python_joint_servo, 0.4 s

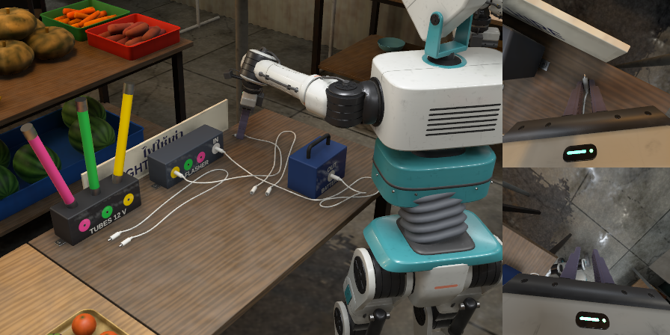R joints 102 55 -87 102 -80 101 -112, 450 -281 232, 0 0 -100, -35 -94 0, 30. L joints 89 34 -119 50 96 -67 93, 608 406 14, 5 20 -98, 97 -26 0, 17. Torso joints 365. Base. Camera -1239 670 1068, 83 -14 -54, -16 -99 0
right.servo_j([1.781, 0.967, -1.524, 1.779, -1.404, 1.759, -1.957])
right.gripper.move(0.030)
left.servo_j([1.559, 0.586, -2.082, 0.879, 1.681, -1.175, 1.625])
left.gripper.move(0.017)
torso.move(0.365)
base.move(0.000, 0.000, 0.000)

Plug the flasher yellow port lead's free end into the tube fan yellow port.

right.servo_j([1.781, 0.969, -1.524, 1.781, -1.403, 1.759, -1.956])
left.servo_j([1.588, 0.606, -2.081, 0.922, 1.671, -1.195, 1.643])
left.gripper.move(0.000)
